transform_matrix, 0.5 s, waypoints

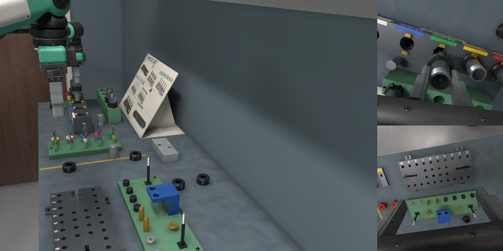R 461 -424 333, 0 0 -100, 0 100 0, 110. L 577 354 178, 0 0 -100, -10 100 0, 31. Base. Camera 436 -1146 568, 39 84 -38, 91 -40 6
right matrix: -1.000 0.001 0.003 0.461 0.001 1.000 0.000 -0.424 -0.003 0.000 -1.000 0.333; gripper: 0.110
left matrix: -0.995 -0.098 0.001 0.577 -0.098 0.995 -0.004 0.354 -0.001 -0.004 -1.000 0.178; gripper: 0.031
base: 0.000 0.000 0.000

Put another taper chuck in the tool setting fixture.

right matrix: -1.000 0.000 -0.001 0.461 0.000 1.000 0.000 -0.425 0.001 0.000 -1.000 0.334
left matrix: -0.995 -0.097 -0.005 0.574 -0.097 0.995 -0.005 0.353 0.006 -0.004 -1.000 0.142; gripper: 0.000
